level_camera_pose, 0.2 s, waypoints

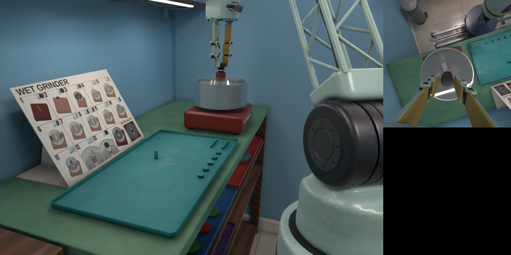R 124 124 1286, 0 100 0, -72 0 -69, 47. Base. Camera 408, 0 31 95, 100 0 0
R531531572500600500428500431047 B500500500

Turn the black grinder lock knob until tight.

hold
